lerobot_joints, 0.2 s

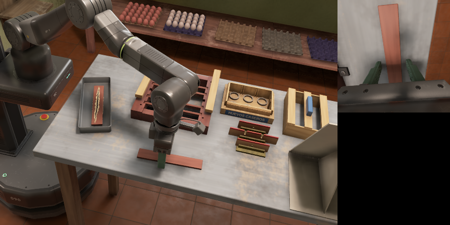R joints 27 64 31 0 85 -29, 674 -383 12, 0 0 -100, 3 -100 0, 56. Torso joints 347. Base. Camera 766 -1039 808, -10 72 -69, 98 21 8
{"j1.pos": 26.7, "j2.pos": 64.0, "j3.pos": 31.4, "j4.pos": -0.3, "j5.pos": 84.6, "j6.pos": -28.6, "grip.pos": 51, "t1.pos": 347.0, "forward.pos": 0.0, "left.pos": 0.0, "turn_left.pos": 0.0}

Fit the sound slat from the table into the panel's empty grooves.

{"j1.pos": 26.7, "j2.pos": 64.0, "j3.pos": 31.3, "j4.pos": -0.3, "j5.pos": 84.6, "j6.pos": -28.6, "grip.pos": 28, "t1.pos": 347.0, "forward.pos": 0.2, "left.pos": 0.2, "turn_left.pos": 0.0}
